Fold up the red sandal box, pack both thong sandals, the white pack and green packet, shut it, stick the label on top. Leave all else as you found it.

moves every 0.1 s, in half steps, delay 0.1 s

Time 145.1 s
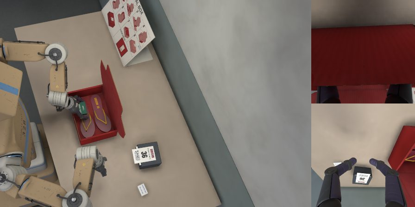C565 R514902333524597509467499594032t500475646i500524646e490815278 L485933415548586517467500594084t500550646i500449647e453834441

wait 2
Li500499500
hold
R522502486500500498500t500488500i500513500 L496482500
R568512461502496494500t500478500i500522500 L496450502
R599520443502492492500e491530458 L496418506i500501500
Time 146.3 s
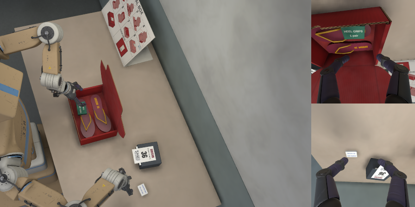C565 R548909314529594514459499591075t500454646i500546647e489823270 L481909427551585513474501597065t500541646i500459647e446815454

R583516451502494490500 L462492625498524490500t500491500i500512500
R538504476 L466494618500524490500t500489500i500512500e354546676
Re504514502 L471490610500528490500t500488500i500512500e318560652
L483484604498534488500t500488500i500507500e300568617
L499474596498540484500t500495500i500505500
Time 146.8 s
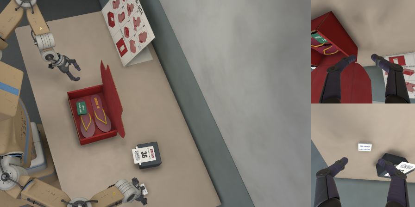C565 R562912306533593517455500589076t500454646i500546647e491829272 L473907458559581498498504600034t500527646i500476647e413823499

L517462586498548480500t500495500i500504500
L533452572498556478500t500496499i500507498
L547446555500560476500t500497500i500502500
L555442545498562476500t500499500
L557440539498564476500
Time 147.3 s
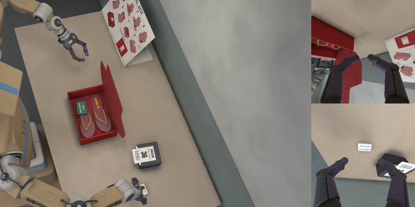C565 R562912306534593516455500589076t500454646i500546647e491829272 L482895477564568465546502589020t500519646i500482646e382833509

L559440539498564476500
L554444537496558478500
L548446533496552480500
L528466518498532486500
hold
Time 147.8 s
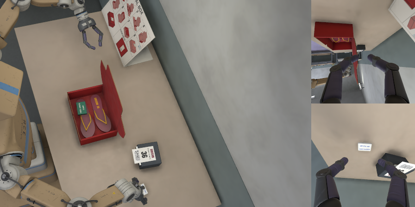C565 R562912306534593516455500589076t500454646i500546647e491829272 L497880486547555431585490551021t500519646i500481647e409829502

L496494500
hold
hold
hold
R498498500
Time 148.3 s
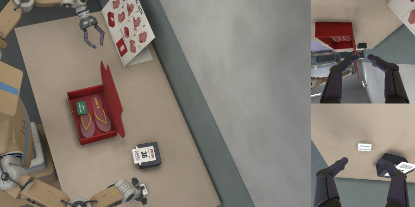C565 R562912306534593516455500589076t500454646i500546647e491829272 L497880486548554431586490551021t500519646i500481647e409829502

R498498502 L498498500
hold
hold
hold
R510538508
R524580520500502500500
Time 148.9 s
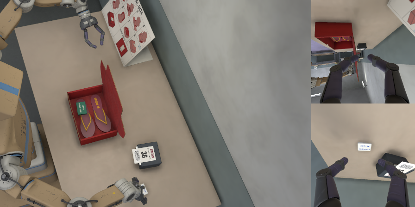C565 R562912306534593516455500589076t500454646i500546647e491829272 L497880487548554431585490551021t500519646i500481647e409829502

R526594522
R518582516
R508564508
R502546502
R498526500
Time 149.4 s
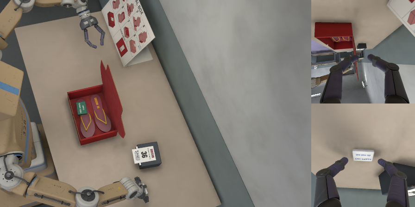C565 R568934310533593516456500590076t500454646i500546647e496843284 L497880487548554431585490551021t500519646i500481647e409829502

hold
Rt500505500i500494500
hold
Rt500505500
Rt500505500i500494501
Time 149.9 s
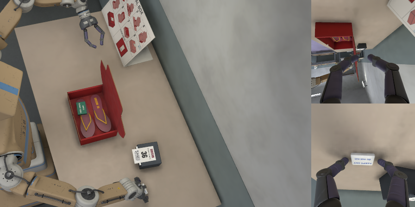C565 R568936311534593517456500590072t500456646i500545646e496846285 L497880487548554431585490551021t500519646i500481647e409829502

Rt500505500
Rt500505500i500499501
Rt500505500
Rt500505500
Rt500505500
Rt500505500i500499500
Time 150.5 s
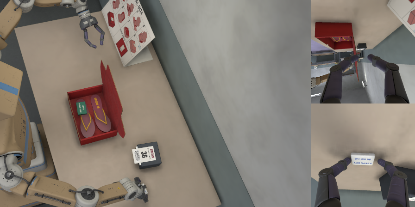C565 R568936311534593517456500590066t500463646i500545646e496845285 L497880487548554431585490551021t500519646i500481647e410829502

Rt500505500
Rt500505500
Rt500501500i500497501
Rt500505499i500491500
Rt500507499i500487500
Rt500507499
Rt500506499i500488500
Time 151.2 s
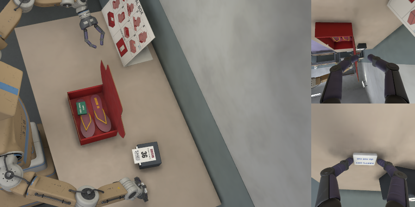C565 R568936311534593517456500590057t500468645i500542646e496845285 L497880487548554431585490551021t500519646i500481647e410829502

Rt500506499i500488499
hold
hold
Rt500505500i500488500
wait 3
R494464494
R492422492
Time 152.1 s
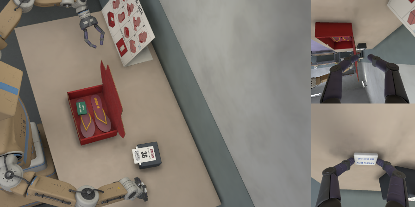C565 R568936311533593516456500590053t500470646i500540646e496845285 L497880487548554431585490551021t500519646i500481647e409829502

R488398496t500507498
R478404498e488440480
R458422507500502502500e484446470
R434442515e477458460
R408464525500502500500
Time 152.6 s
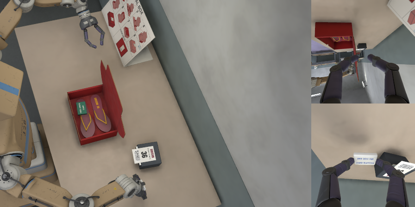C565 R562913311534593516457500590052t500470646i500539647e493831275 L497880487548554431585490551021t500519646i500481647e409829502

R391482539500504500500
R393490559500504502500
R401494577500504502500
R417498595500504502500e527484560
R427498609500504502500e535482586
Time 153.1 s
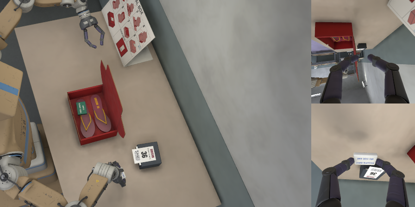C565 R535910327535593514460501592052t500470646i500539647e489826269 L497880487548554431585490551021t500519646i500481647e409829502

R435498617500504502500e535482608
R442498619502504502500
R448498621502504500500
R452498623
R454498623500502502500
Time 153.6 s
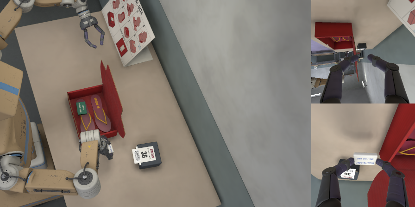C565 R520910359535593513464500593052t500470646i500539647e497822298 L497880487548554431585490551021t500519646i500481647e409829502

R454500623500504502500e482502636
R456500621e470504630
R459504615502502498500e463514614
R475522592e465528594
R493540568
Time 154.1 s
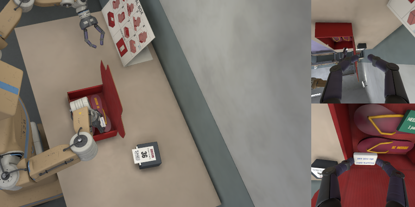C565 R509911392535593512467500594052t500470646i500539647e491823333 L497880487548554431585490551021t500519646i500481647e409829502

R509552540502500500500
R512558520
R510556508
R504544500t500505499i500492499
R500524496t500502500i500497500
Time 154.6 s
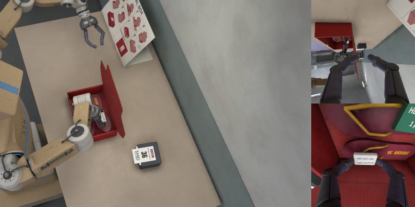C565 R510926401535593512467500594052t500470646i500539647e486835345 L497880487548554431585490551021t500519646i500481647e409829502

R500506496t500499500i500501500
Rt500497500i500503500
Rt500495500i500505500
Rt500487500i500508500
Rt500490500i500504500
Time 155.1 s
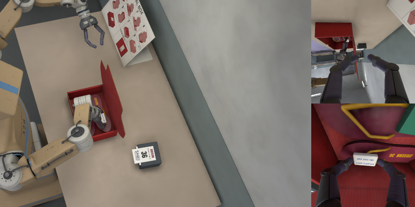C565 R511928401535593512467500594061t500465646i500543647e486837345 L497880487548554431585490551021t500519646i500481647e409829502

Ri500498500
Rt500498500
hold
hold
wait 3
R498496494
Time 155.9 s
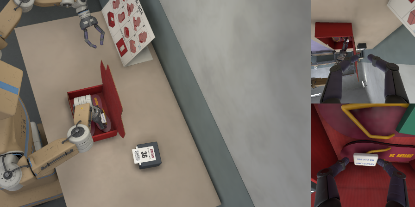C565 R511928401535593512467500594070t500456646i500543647e486837345 L497880487548554431585490551021t500519646i500481647e409829502

hold
hold
hold
R494466494
R488436490t500506500i500494500
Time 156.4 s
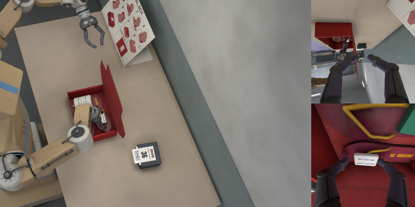C565 R510928400535593512467500594070t500456646i500543647e487837345 L497880487548554431585490551021t500519646i500481647e409829502

R476418476t500512500i500488500 L496496496
R469414456502498498500t500512500i500488500e513436458
R483436424508490496500t500512500i500488500e531448418
R503466394512484494500t500512500i500488500e542470377
R516488374514482492500t500511500i500487500 L500496494502500500500
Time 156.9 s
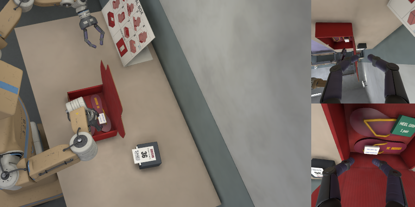C565 R506909389537591518462497592040t500472646i500529647e491823333 L497880487548554431585490551021t500519646i500481647e409829502

R520496368516480490500t500507498i500489497
R520494370516478490500t500503500i500495500
R518492380516478490500t500508498i500489497 L496498498
R519482398520474490500t500515494i500479491
R521470420522470488500t500499501i500502501
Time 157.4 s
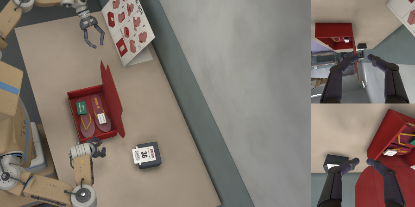C565 R512907356539583540443488581011t500485645i500513645e495827284 L497880487548555431585490551021t500519646i500481647e409829502

R525456448526466484500
R528442472530462480500
R528426498534456478500
R526416520536452476500
R528410532538452476500e492502494
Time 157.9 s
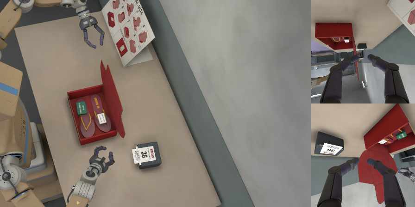C565 R519891348531561572417482552019t500482646i500517647e474837249 L497880487548555431585490551021t500519646i500481647e409829502

R530408538540450475500e516496512
R541416543538452476500
R553426551536454476500
R569436561534458480500
R575448563530464484500
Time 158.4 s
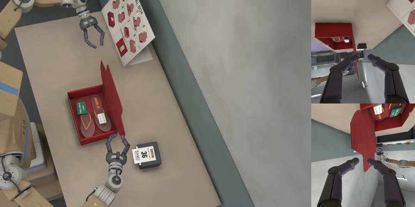C565 R530868361503528596400493505019t500482646i500518647e480837254 L497880487548555431585490551021t500519646i500481647e409829502

R547470541518478490500
R512490514506494496500
R496494498
hold
hold
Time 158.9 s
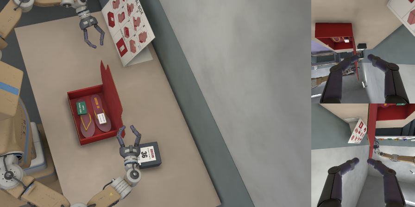C565 R538863368491517598400500491019t500482646i500518647e490840269 L497880487548555431585490551021t500519646i500481647e409829502

hold
R500500500
hold
R498498500
hold
hold
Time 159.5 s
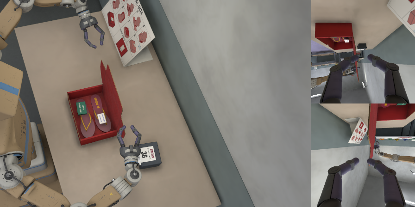C565 R539863368491517598400500491019t500482646i500518647e491840270 L497880487548555431585490551021t500519646i500481647e409829502

B499500500
B491497500
B478492501
B469488502
B470489502
B479492501
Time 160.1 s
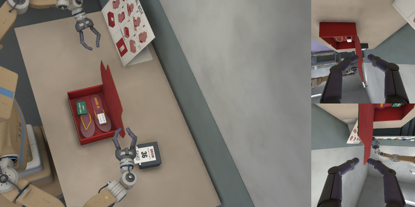C565 R532863364491518598400500491019t500482646i500518647e484840264 L490880482548555431585490551021t500519646i500481647e401829497

hold
hold
R502500506
hold
hold
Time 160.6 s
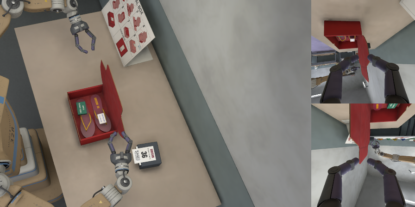C565 R529864361491518598400499491019t500482646i500518647e480840261 L487881479548555431585490551021t500519646i500481647e398829493

hold
hold
hold
hold
hold
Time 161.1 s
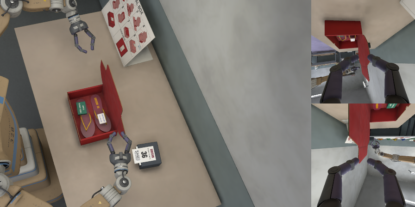C565 R528863360491518598400500491019t500482646i500518647e480840261 L486880478548555431585490551021t500519646i500481647e398829493

E507497
E528487
E555475
E574466
E571467
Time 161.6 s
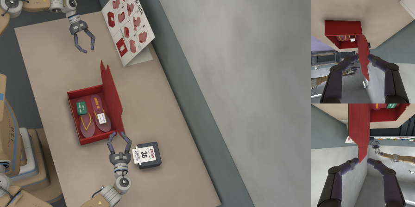C565 R528863360491518598400500491019t500482646i500518647e480840261 L486880478548555431585490551021t500519646i500481647e398829493

E548478
hold
hold
hold
hold
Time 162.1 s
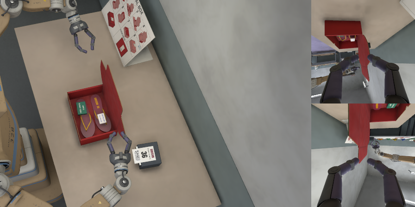C565 R528863360491518598400500491019t500482646i500518647e480840261 L486880478548555431585490551021t500519646i500481647e398829493

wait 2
R515488531
R530480564
R529478578
R518482574
R503486565
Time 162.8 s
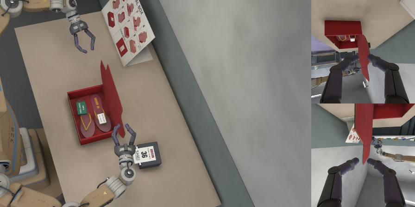C565 R533861371490518598400499490019t500482646i500518647e485840272 L486880478548555431585490551021t500519646i500481647e398829493

R490492558
R481494555
R478496550501500498500t500505500i500495500
R486498529
Rt500506500i500495500
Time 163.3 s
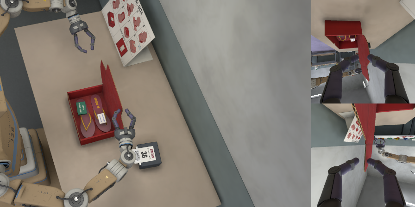C565 R531859388490518598400500490017t500483646i500517647e488840283 L486880478548555431585490551021t500519646i500481647e398829493

Rt500505500i500495500
R497498497t500505500i500495500
Rt500505500i500494500
Rt500505500i500494500
Rt500505498i500492497
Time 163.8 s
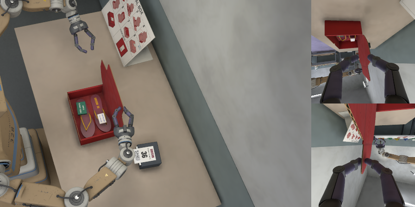C565 R531859389490517598400500490002t500492646i500510647e488840284 L486880478548555431585490551021t500519646i500481647e398829493

Rt500515491i500477487
Rt500524484i500465475
Rt500526482i500462472
Rt500526483i500463473
Ri500463474
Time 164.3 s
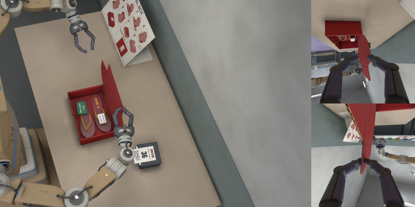C565 R531859389490518598400500490000t500494645i500507646e488840284 L486880478548555431585490551021t500519646i500481647e398829493

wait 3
R498496495502500494500
R486498491503496467500
R474498489507490439500
R471502487508486424500
R472506488507486422500
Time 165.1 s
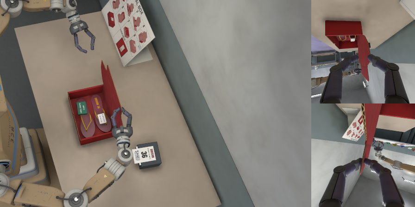C565 R528859388491517598404524487000t500494645i500507646e487839281 L486880478548555431585490551021t500519646i500481647e398829493

R472510488507488422500
R474516489508488424500
R476524489507486422500e501490496
R480530491505486421500
R486534493504488423500
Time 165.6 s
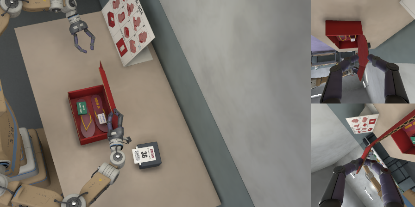C565 R521861386490516598447583481000t500493645i500507646e486835276 L485880478548555431585490551021t500519646i500481647e398829493

R487536493507488422500
R492536493507486422500
R494534494505486421500
R499532496507488422500
R503532497507488422500e505522510
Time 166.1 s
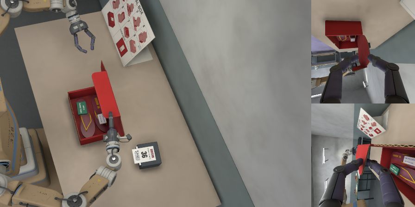C565 R518869385490517598518597485000t500494645i500507646e486835277 L486880478548555431585490551021t500519646i500481647e398829493

R507532498507488422500e504526514
R509528499506488428500e505524517
R505518498503492455500
R501510496500498483500
hold
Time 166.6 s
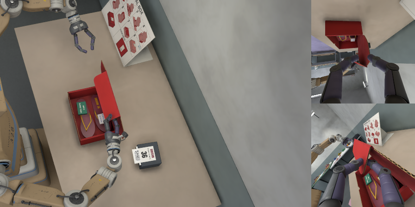C565 R520876386490517598573568496000t500494644i500507646e487840279 L486881478548555431585490551021t500519646i500481647e398829493

hold
R498492495496506535500t500519490i500470481 L528490482
R494482494494512566500t500507497i500489495 L558482469
R492478493492514578500t500499500i500501500 L570478463
R494478494492514576500t500497500i500503500 L563480467
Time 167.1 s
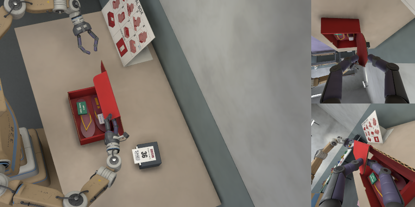C565 R519874385491517598556582491000t500494645i500507647e486839278 L492879475548555431585490551021t500519646i500481647e404829490

R495476496494512572500t500496500i500505500 L537486479
R496474499493512568500t500489500i500511500 L510492491
R498472499494512566500t500488500i500509500
R500474494494510564500t500489500
R509478469494510566500t500498501
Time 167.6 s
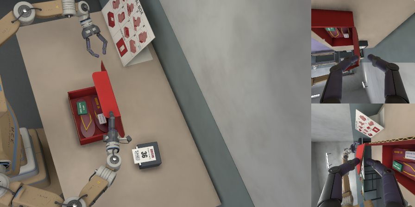C565 R519869385491517598491598482019t500481645i500517647e485839274 L501876471548555431585490551021t500519646i500481647e412830485

R518480443493512568500t500502501
R527484425488514570500
R536490417483512572500t500502500
R543494426476512572500
R549500439471512570500
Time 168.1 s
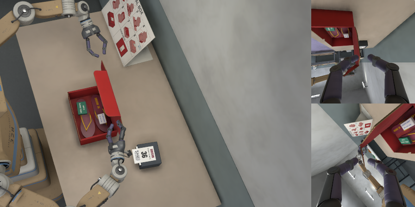C565 R525865369490521597432570478023t500480646i500519647e482839265 L501876471548555431585490551021t500519646i500481647e412830485

R548510455467516563500
R545524469464520553500
R538542490459524538500
R528552504458526523500
R515534505473518510500
